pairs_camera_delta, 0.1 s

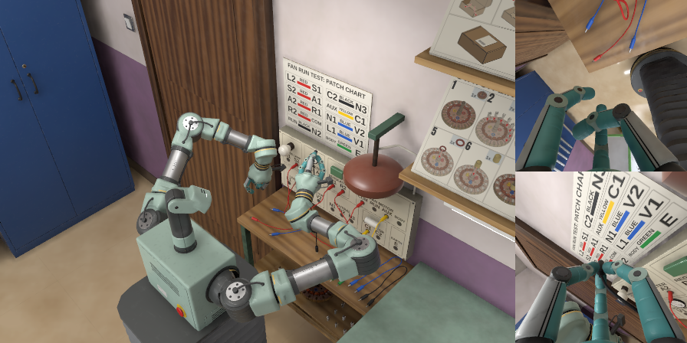R 198 -49 1770, 26 -82 52, 16 56 81, 6, tips 0 -11 146, 9 6 146, -9 5 146. L -2 73 2012, -12 64 75, 73 57 -37, 29, tips 0 -28 102, 17 -10 147, -17 -9 146. Base. Camera 1551, -7 -77 -63

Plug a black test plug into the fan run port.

R: position x=+0 y=+4 z=+2 rotation rx=-0.4 ry=-0.2 rz=+0.3 grip=+11 thumb thumb_x=+0 thumb_y=+20 thumb_z=-12 index index_x=-27 index_y=-16 index_z=-22 middle middle_x=+25 middle_y=-16 middle_z=-20 | L: position x=+0 y=+0 z=+0 grip=+1 index index_x=+0 index_y=+0 index_z=+0 middle middle_x=+0 middle_y=+0 middle_z=+0 | base forward=+0 left=+0 turn_left=+0.0
